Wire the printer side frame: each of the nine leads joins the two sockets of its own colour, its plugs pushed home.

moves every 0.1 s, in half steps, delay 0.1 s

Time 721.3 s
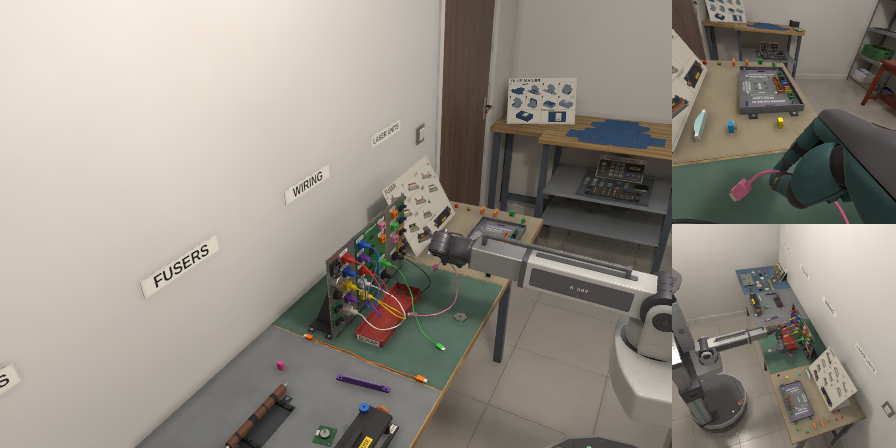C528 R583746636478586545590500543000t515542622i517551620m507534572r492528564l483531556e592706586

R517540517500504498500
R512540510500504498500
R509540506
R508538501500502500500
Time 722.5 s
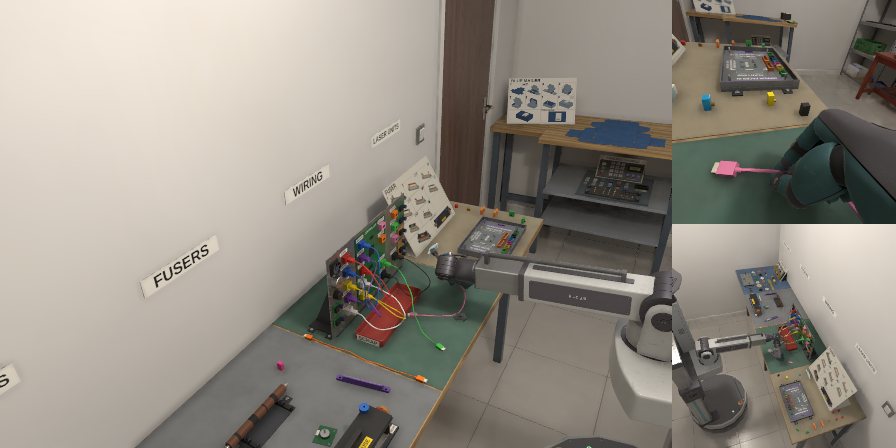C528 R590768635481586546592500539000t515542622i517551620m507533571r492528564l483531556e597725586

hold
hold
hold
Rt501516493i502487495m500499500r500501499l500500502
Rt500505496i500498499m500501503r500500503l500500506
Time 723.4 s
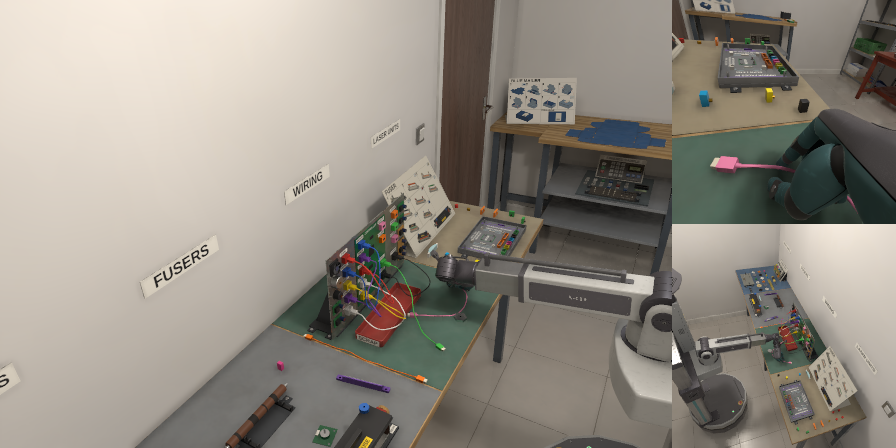C528 R590769635481587546592500539006t515530621i516566623m507535583r491530574l483531565e597725586

Rm500501504r500501503l500501502
Rr500501503l500501502
Rr500501502l500501505
hold
R500496500l500501502
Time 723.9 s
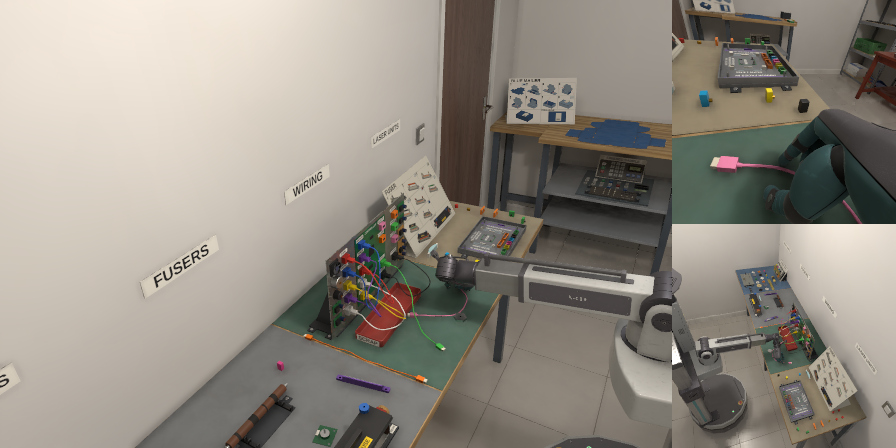C528 R590769635481587546592500539011t515526622i515569623m507536586r491532578l482532570e597725586

R500486500l500500501
R500472502502500502500
R498460502507496503500l500500501
R498454502511492506500
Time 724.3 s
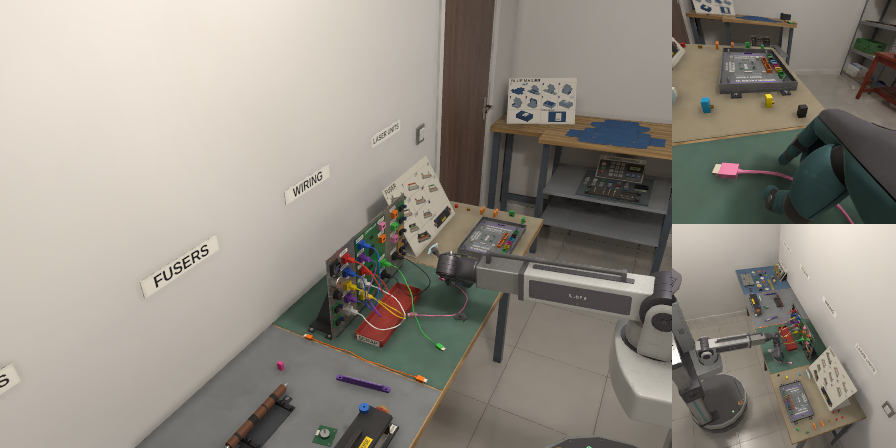C528 R590763635479585548592500540011t515526622i515569623m507536586r491532578l482532570e598721585

R496456503518488509500
R496466503518488509500
R498476502513490506500
R498486502509494504500
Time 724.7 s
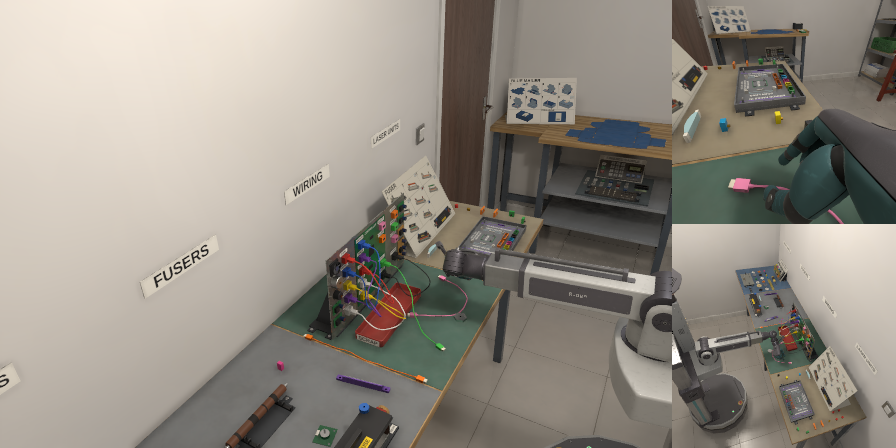C528 R589755635470578555588500547011t515526622i515569623m507536586r491532578l482532570e603717580

hold
hold
hold
R494510513500494500500
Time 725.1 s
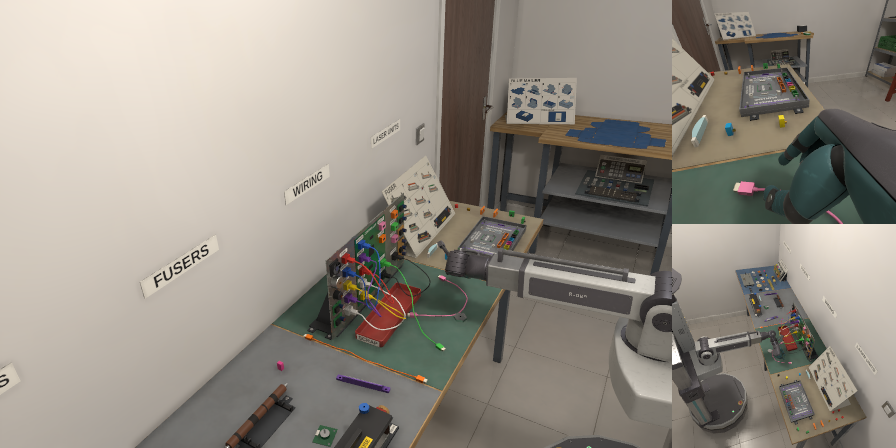C528 R589754636469577556588500548011t515526622i515569623m507536586r491532578l482532570e604717580

R489522526500488500500
R485532539500482500500
R480538546500478500500
R482540544500480500500
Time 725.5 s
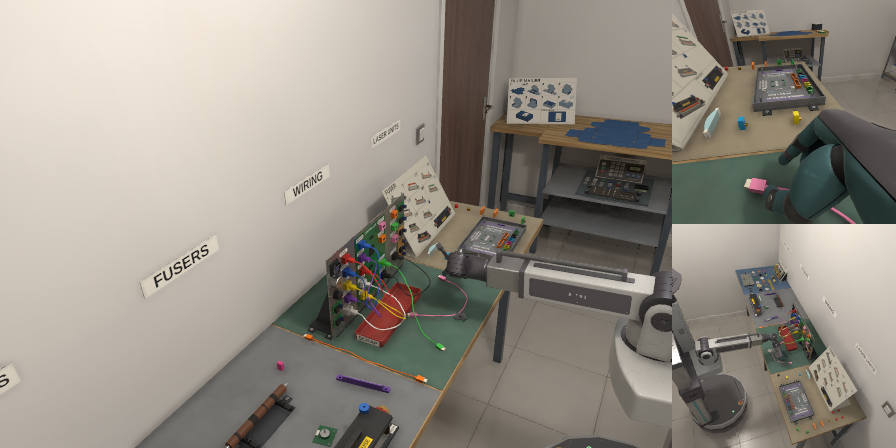C528 R586760642463577553582500557011t515526622i515569623m507536586r491532578l482532570e605721583

R486542535500484500500
R492542522500490500500
R496538509
R498526502500498500500
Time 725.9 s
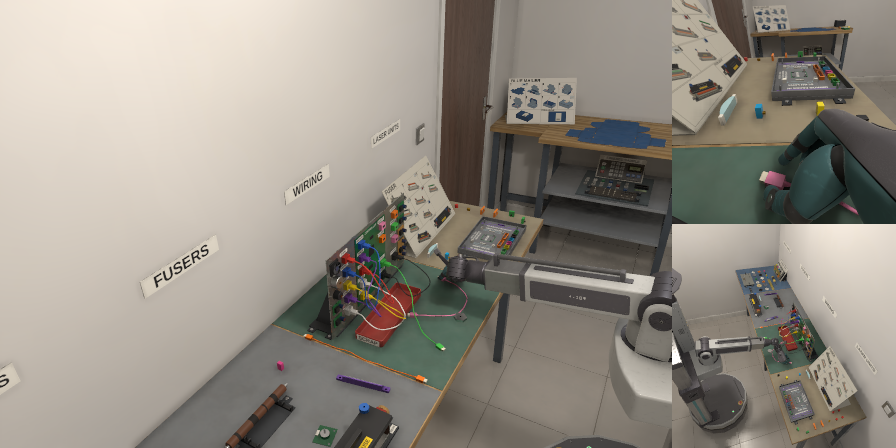C528 R584769648458577549576500565011t515526622i515569623m507536586r491532578l482532570e606728589

R500516500
R500510500t499500500
Rt497500500i500499500
Rt496500500
Rt495500500i499499500
hold
R496510503t494501500
R496510501t496501500i500496500
Rt497504500i500493499
Rt497504500
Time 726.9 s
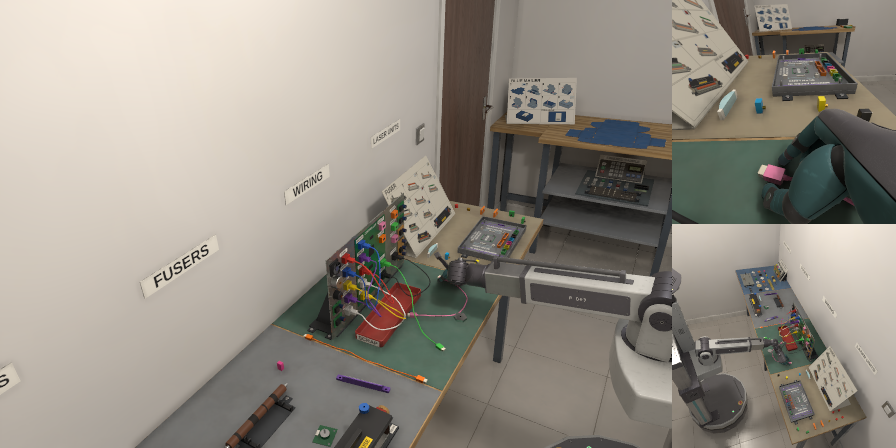C528 R584771648458576549576500565010t518527622i516569623m507536586r491532578l482532570e606731589

hold
Rt497505500
Ri500495500
Rt497506500i499500500
hold
Rt496506499
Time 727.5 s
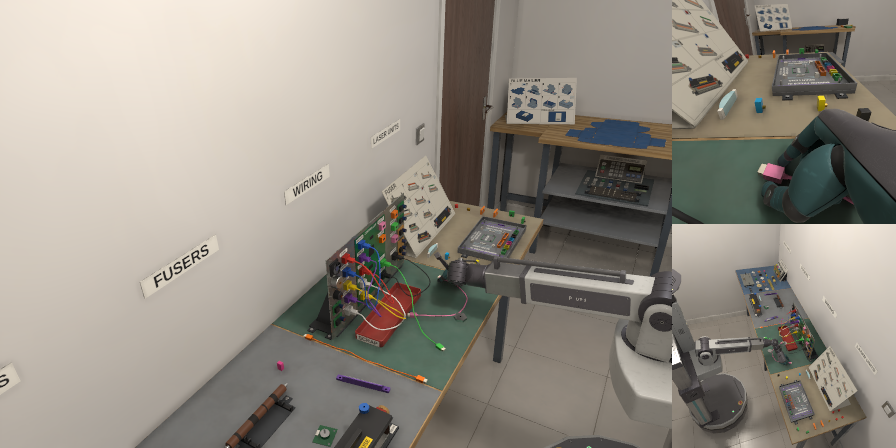C528 R583771647457576549575500566007t519529623i515567623m507536586r491532578l482532570e606731589

R497510505500500498500t497507499
hold
hold
Rt496507499
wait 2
Rt496507499
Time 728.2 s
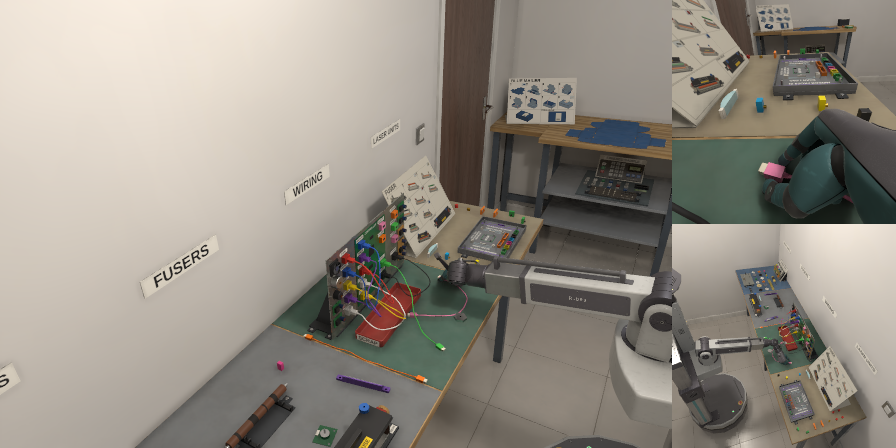C528 R583771647457576548575500566005t519532624i515568623m507536586r491532578l482532570e606731589

hold
Rt496508499
R499512506
Rt496509498
Rt496509498
Rt496510498
hold
Rt496508498
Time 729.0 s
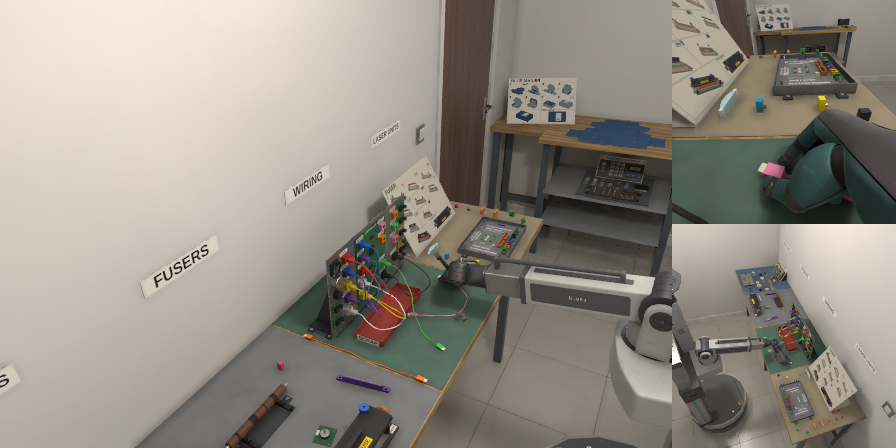C528 R584771647457576549575500566000t519536623i515567623m507536586r491532578l482532570e606731589

Rt496507498i500501500
Rt496508496i501493499m500500499r500499499
Rt497514493i502486497m500499496r500499496l501499497
R497510507498500500500t498517492i503481496m500498496l501499496
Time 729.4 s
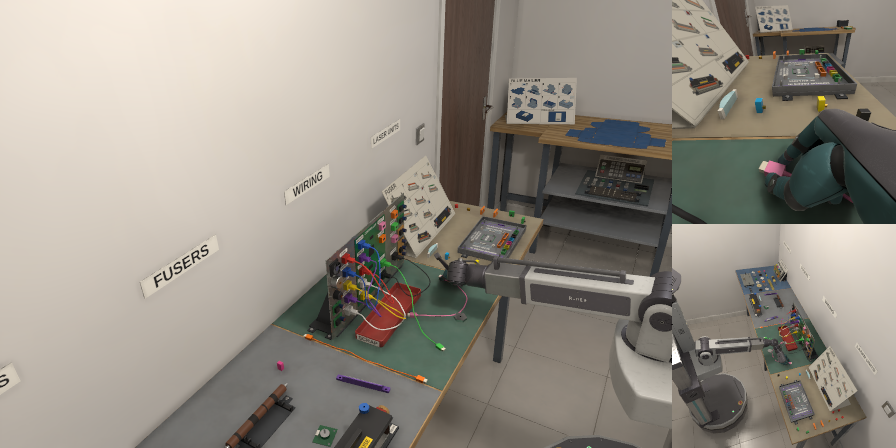C528 R584771647458576549575499566000t519539622i515566623m507536586r491531578l482532570e606731589

Rm500498496r500499496l502499496
Rm500498496r500499496l502500496
R497508505t499516493m500498496r500499496l501500496
R495498505m500499496r500499496l501499496
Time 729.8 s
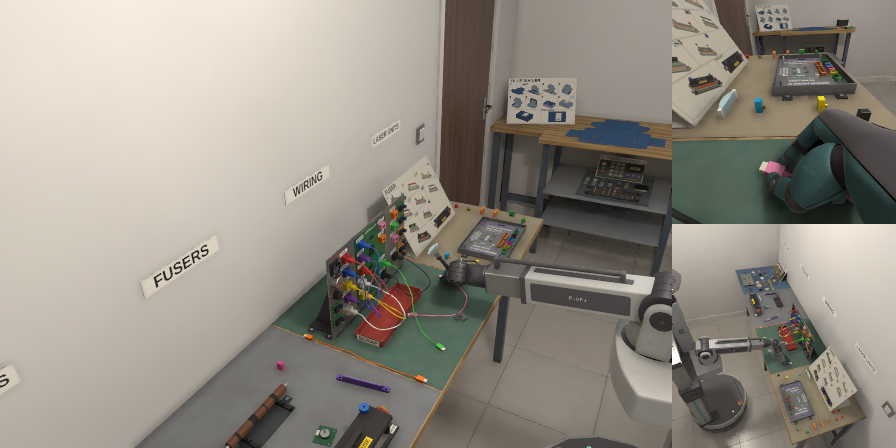C528 R584771647458577549575500566000t519540622i516565623m507534581r492530574l484531564e606731589

R494484503i502484496m500499496r500499496l500499496
R498468502t500514494i501487497m500499496r500499496l501500496
R500458500t500510497i500493499m500499496r500499496
R500466500t500508497i500495499m500499496r500499496l500501498
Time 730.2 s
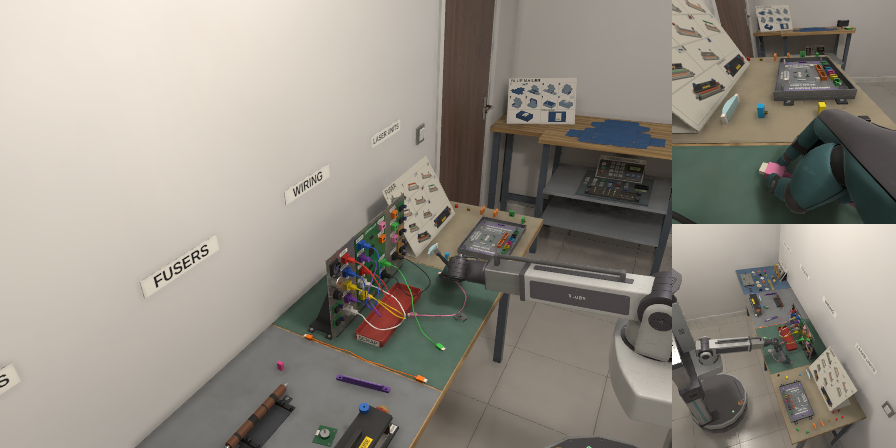C528 R583765648458577548575500566000t518538622i515564622m507532575r492529569l484531559e606726589

R498480500t500509497m500500497r500500496
R498490502l500500501
Rt501509497
hold
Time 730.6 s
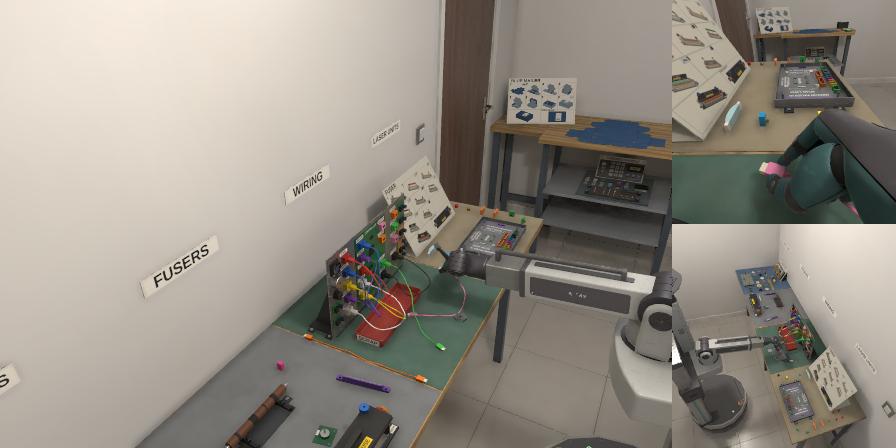C528 R583762648458577548575500566000t518538622i515565623m507532573r492529566l483531557e606723589

hold
hold
R490490502500498500500t501510497i501493499r500501498
R480478502500494500500t501510496i501492498m500500499l500500501
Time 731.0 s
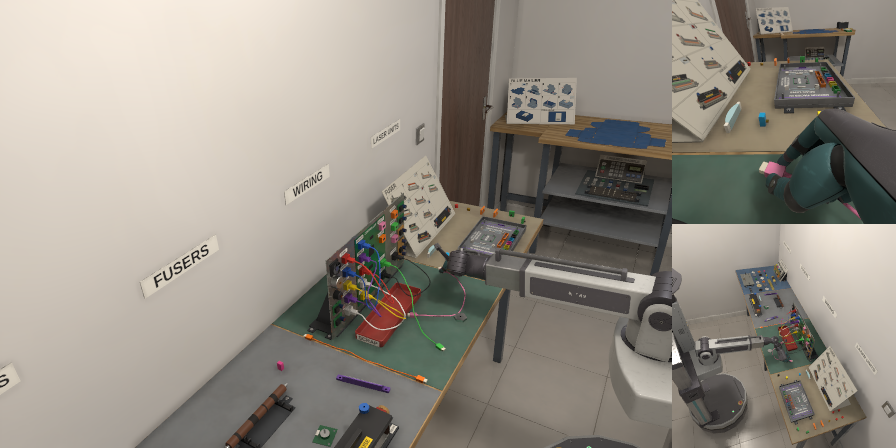C528 R583761648457577548575500566000t518538622i515565623m507532573r492529566l483531558e606723589

R468466504500490500500m500500498r500500497l501500500
R456454506500488500500
R444442506500484500500m500500498
R438434507500480500500i501489498
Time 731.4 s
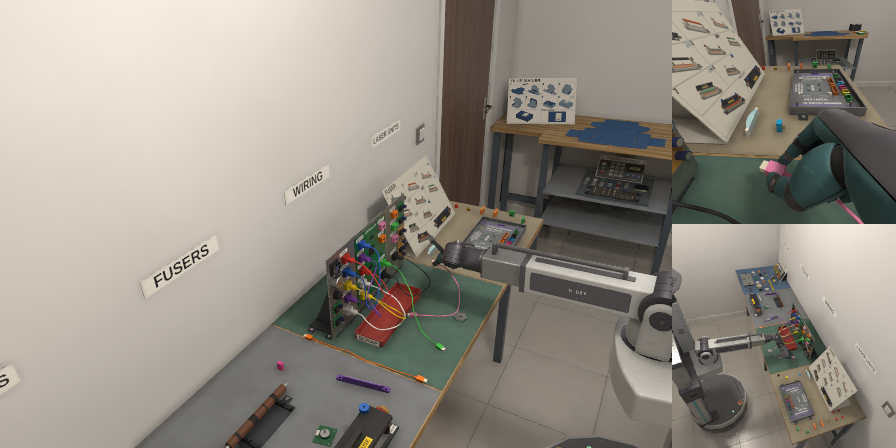C528 R575753648454577545570500571000t519540622i515566622m507532571r492529565l483531557e603717590

R436430507500480500500t501511496i502487498
R436430507500482502500t501513495i502485497
R437436509500482502500t501515494i503483496l500501500
R439444511500484500500t501518492i503482495
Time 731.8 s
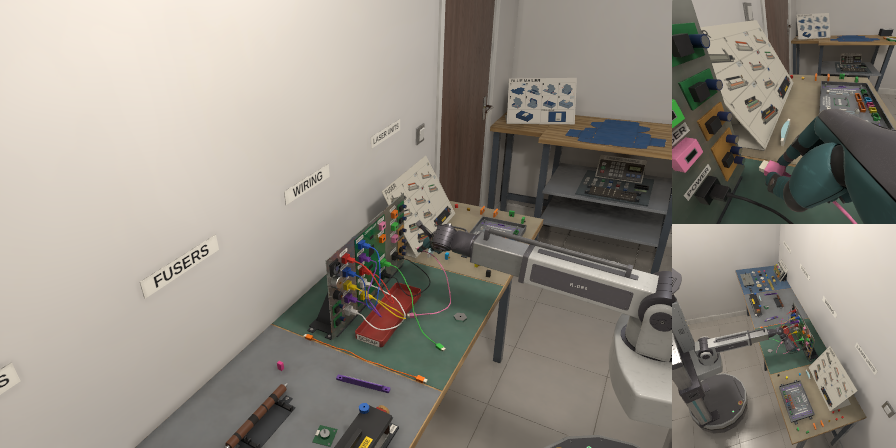C528 R560736650448577537558500582000t520539622i515565623m507532570r492529565l483531557e593702594

R446466516502490500500t501520491i503480494
R455486520502494502500
R469498518t500517493i502483496
R480502514t499510496i501490498
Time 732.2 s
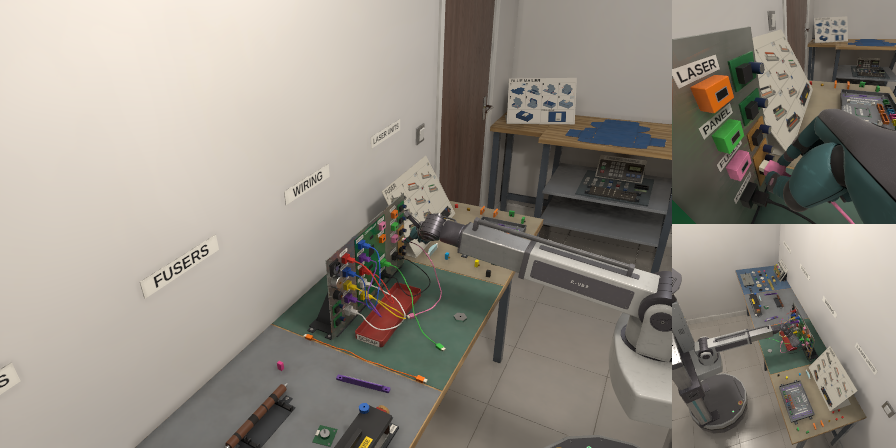C528 R550731653446577535553500585000t520540622i515564622m507532570r492529564l483531556e587698597

Rt499508497i501491498
R496502503
hold
Ri501492498
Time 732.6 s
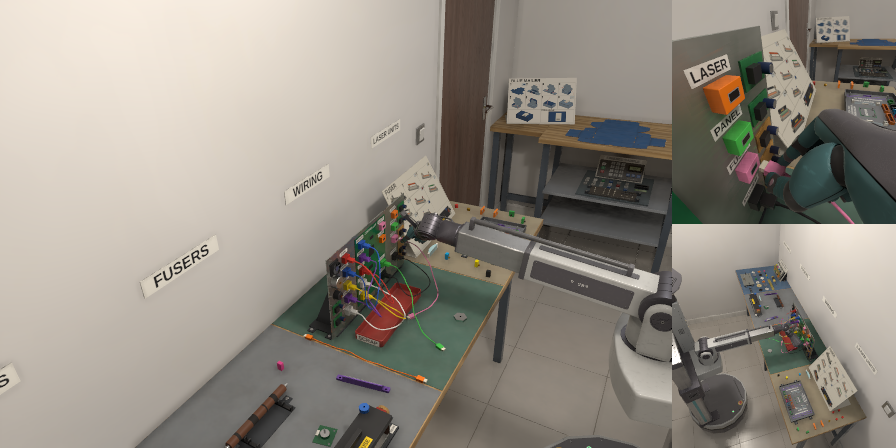C528 R548732654446576535553500585000t520539622i515565623m507532570r492529564l483531556e585698599

hold
hold
R500500500
hold
R500500500
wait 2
R498502500502496498500
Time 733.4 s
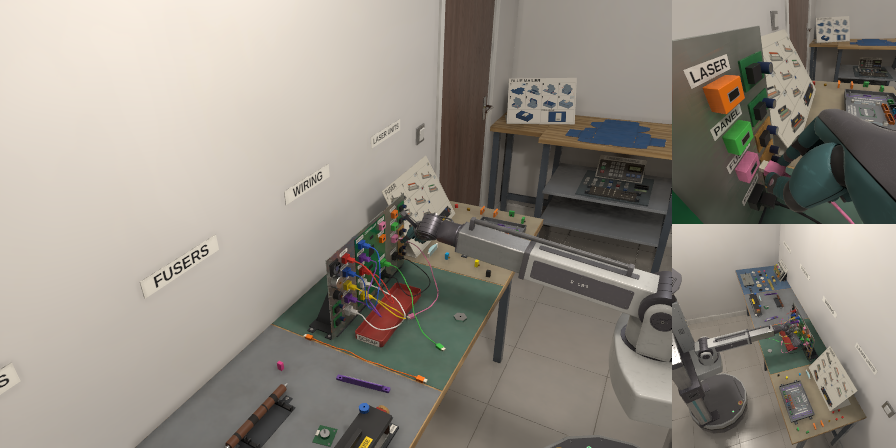C528 R549732654445576535553500585000t520539622i515565623m507532570r492529564l483531556e585698599

R496502501505492495500
R494500499507488495500
R492500499508488497500
R494500501
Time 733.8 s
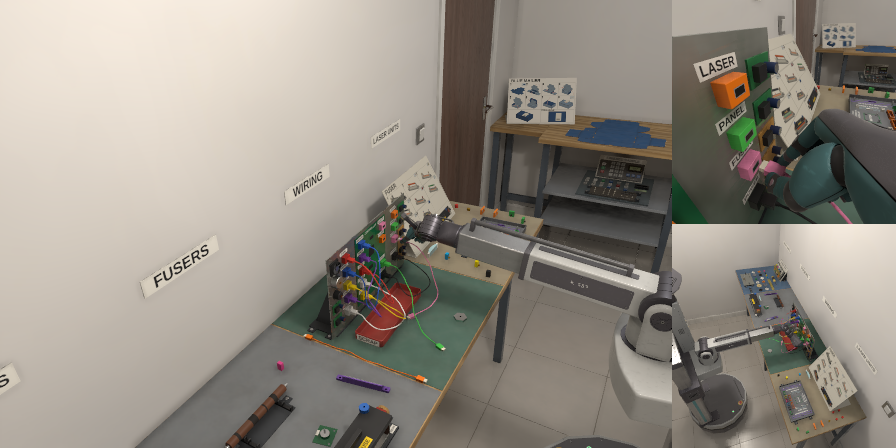C528 R548732654446577534548495588000t520539622i515565623m507532570r492529564l483531556e586700598

R494500503
R494500503
R496500503
R496498503501500496500
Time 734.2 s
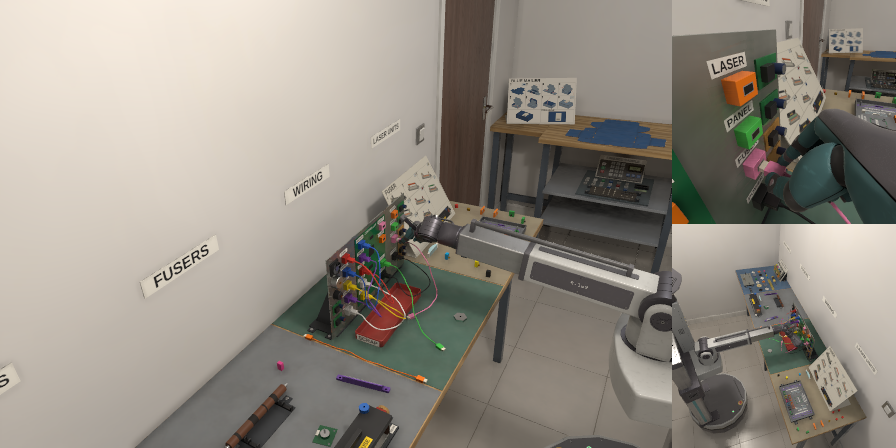C528 R547732654445576534546494588000t520539622i515565623m507532570r492529564l483531556e585700598

R496498503501498494500
R497500505500494498500
R499500506497492507500
R500502502497498515500
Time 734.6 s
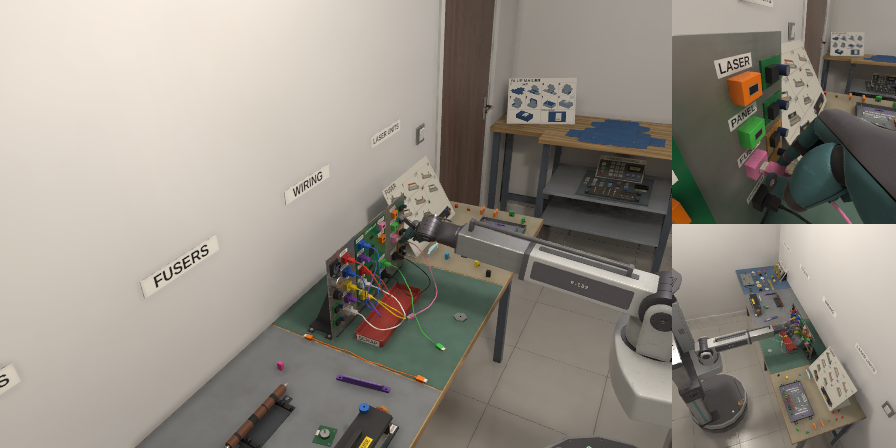C528 R546732654446578533544492589000t519539622i515565623m507532570r492529564l483531556e585700599

R500504500499506516500t500511496i501489498
R498502498499512508500t500509496i501492498
R496498499500510500500
R494498501502502489500t501511496i502489498
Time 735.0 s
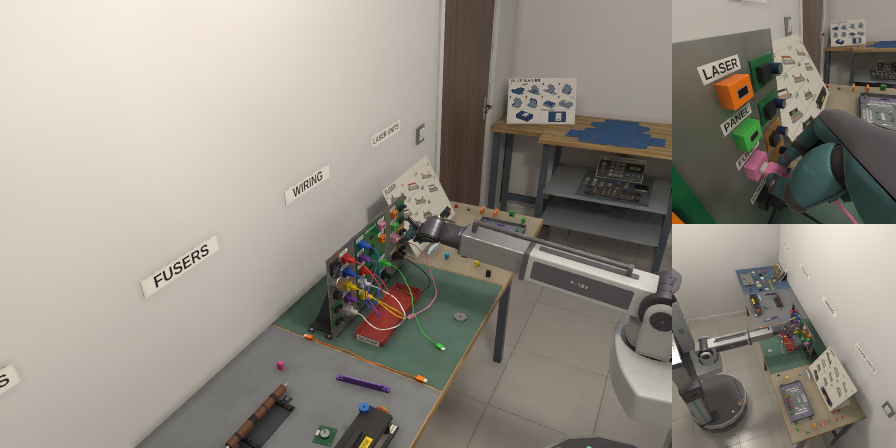C528 R546732654441573534547497588000t519539622i515565623m507532570r492529564l483531556e586701598

R496498503503494485500t501512495i502486497
R498500502503494493500t501510497i501488498
R498502502501498504500t502512496i502486497
Rt500508497i501491498
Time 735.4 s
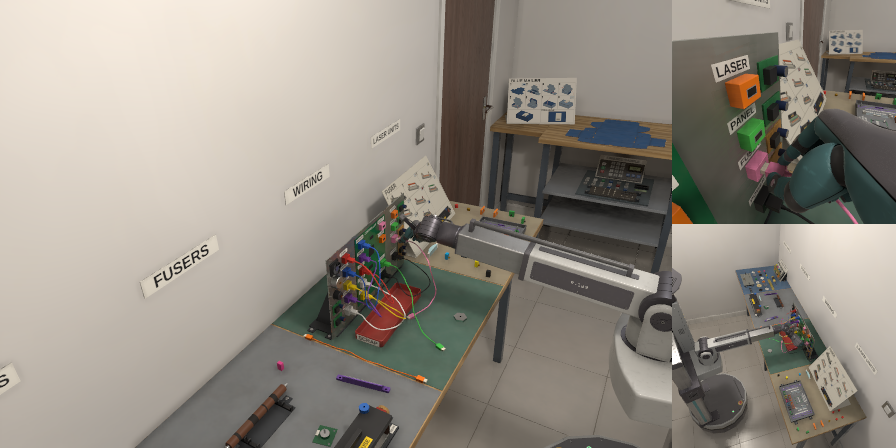C528 R546731654445576535546493588000t518539622i515565623m507532570r492529564l483531556e585700598

R498502502498500502500t501511496i501490498
Rt501513495i501487497
Rt502515494i502484497
Rt502517493i503482496
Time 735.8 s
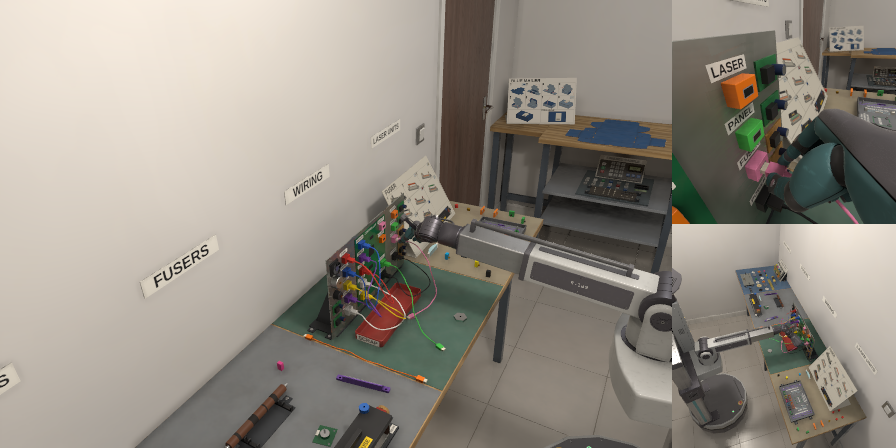C528 R546732654443575534546495588000t518539622i515565623m507532570r492529564l483531556e585700599

Rt502519491i503479494
R496500499505510505500t502520491i503481495
R493502497512520510500
R495504497515516516500
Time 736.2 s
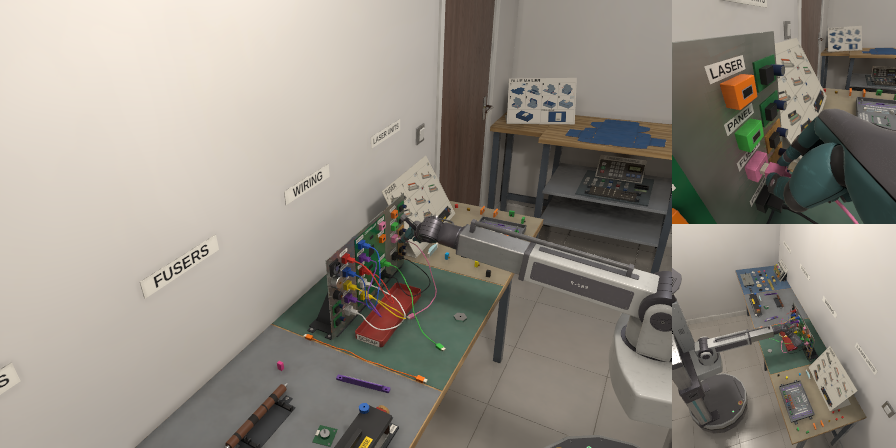C528 R546731654443572539551494586000t519539622i515564622m507532570r492529564l483531556e583702596

R498506500516506521500
R500506500519502525500
R500506500519500525500
R498506500518500523500
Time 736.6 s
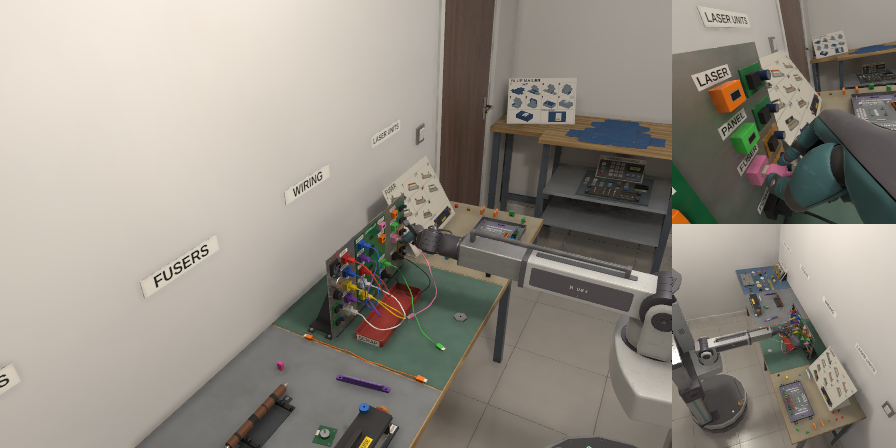C528 R546732654435557551557492582000t518539622i515564622m507532570r492529564l483531556e587710592

R498504500516500521500
R496504499515504518500t499522490i503479494
R496504499514508512500
R496504503505498505500
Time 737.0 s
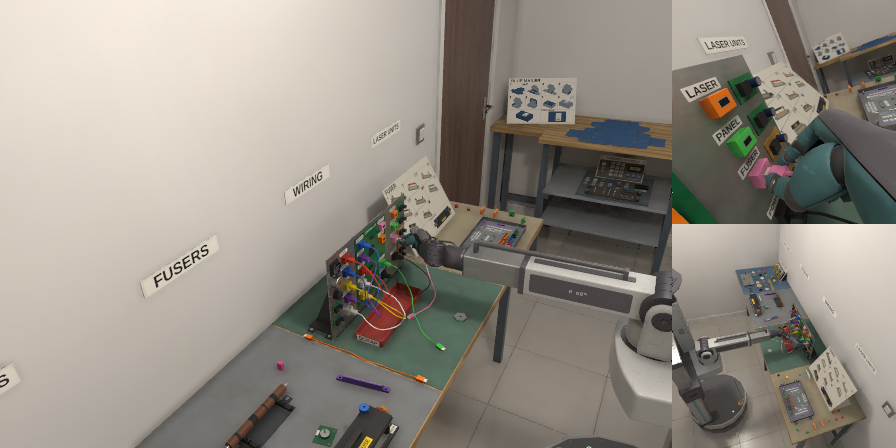C528 R546732654429542557559490580000t518539622i515564622m507532570r492529564l483531556e588716590

R499500506496490501500
R497496505487500496500
R494496501481512495500
R494500501487506496500
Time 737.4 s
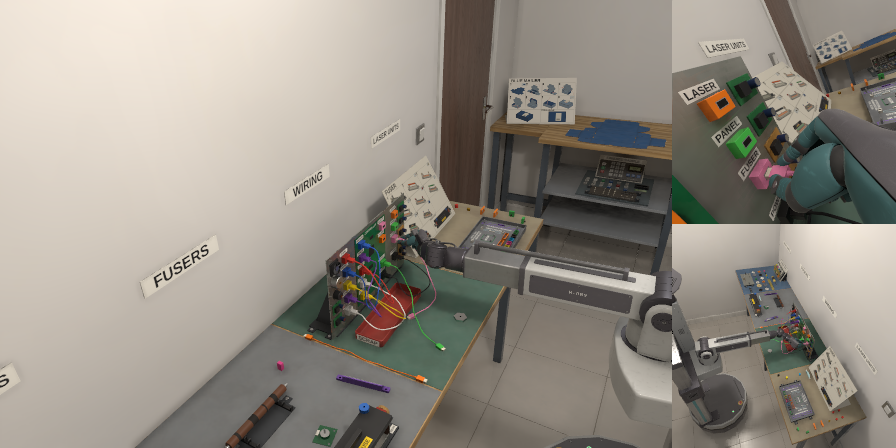C528 R545732654429544556559494580000t514539622i515564622m507532570r492529564l483531556e587714591

R497502505500494500500
R499504506511486504500
R499506504515488505500
R494504501505502503500
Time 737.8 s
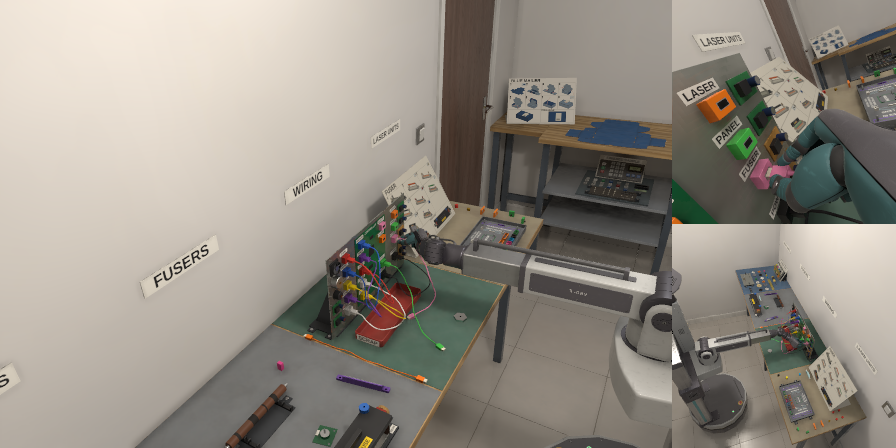C528 R545732655427542553556493583000t514539622i515564623m507532570r492529564l483531556e590717592

R492502499492516501500
R492500499491508497500
R494502503499496496500
R497502505502494498500
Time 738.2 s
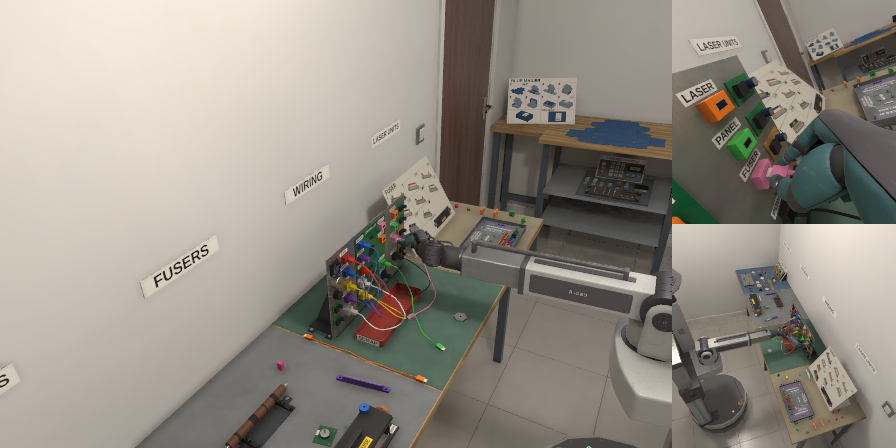C528 R545732654429543556560495580000t514540622i515565623m507532570r492529564l483531556e587715591

hold
R494502503500498498500
hold
hold
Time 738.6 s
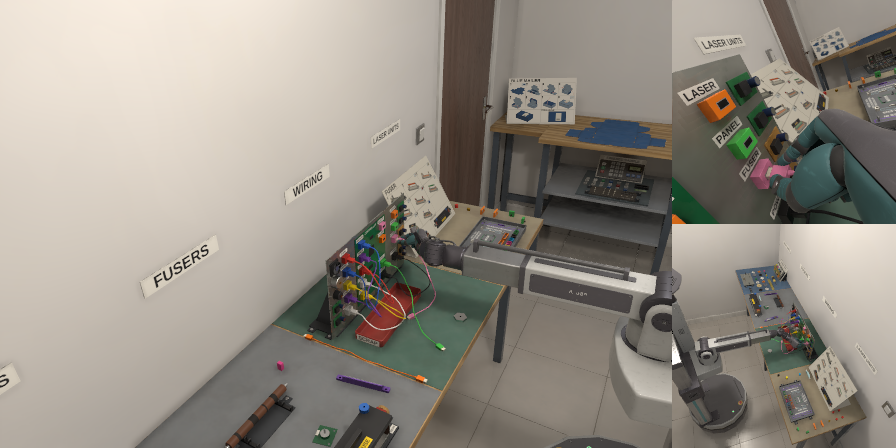C528 R545732654428543555558494581000t514540622i515565623m507532570r492529564l483531556e588715591

R494504501496506509500
R492504503491508518500
R493502505490498514500
R495500507489490504500
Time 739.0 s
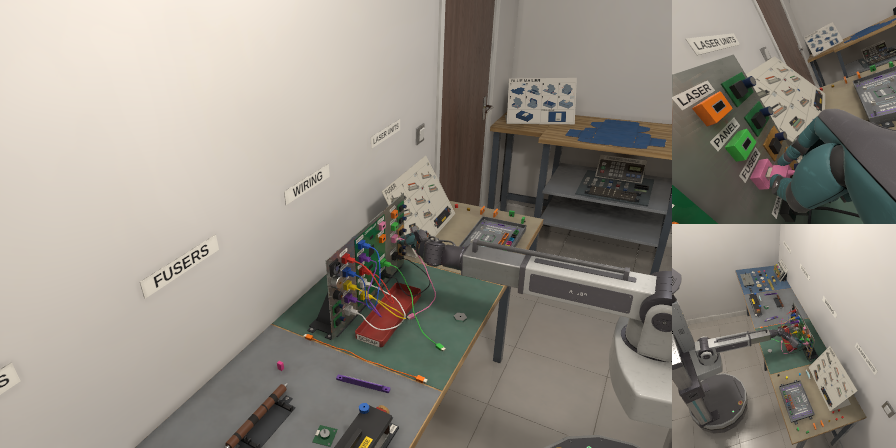C528 R545732654427540555561501579000t513540622i515565623m507532570r492529564l483531556e588714592

R493498505486500499500
R489498504481512497500
R489500504487506496500
R493502505500492498500
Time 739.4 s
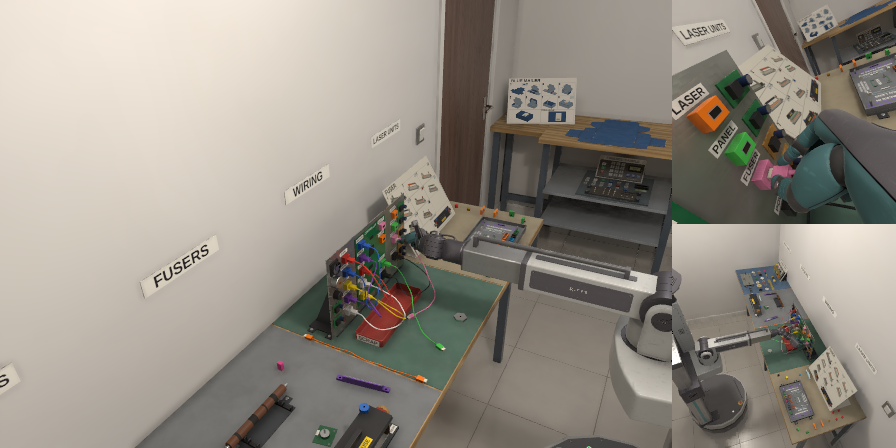C528 R545731655428545552562510578000t512540622i515565623m507533570r492529564l483531556e586710594

R495506507511486502500
R495508505515488505500
R490506502505502505500
R488502500492514503500
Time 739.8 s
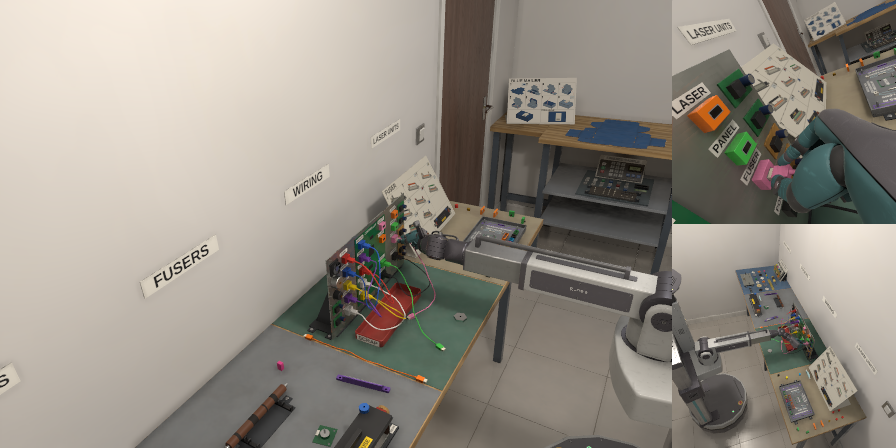C528 R545732655424541550556505582000t513540622i515565623m507533570r492529564l483531556e590713594

R488500502492508499500
R491502504499496496500
R493504505501492496500
hold
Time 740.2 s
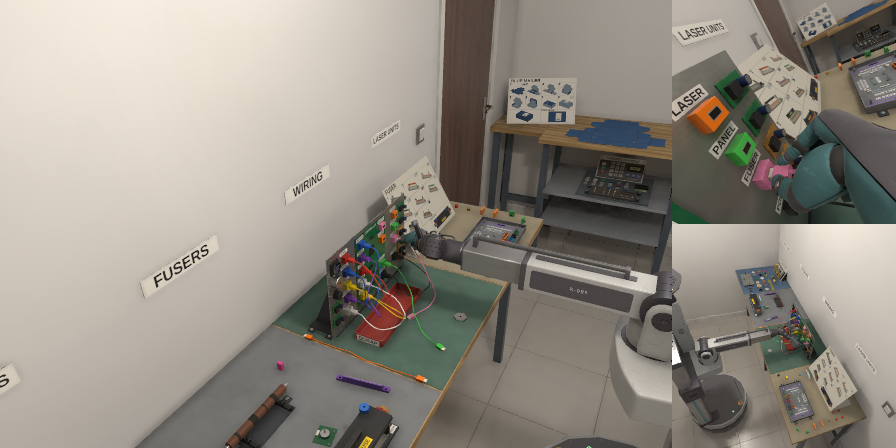C528 R545731655426543552560508579000t512541622i515565623m507533570r492529564l483531556e588711593

hold
R488504502505506503500
R488504502507512507500
R489504504503500506500
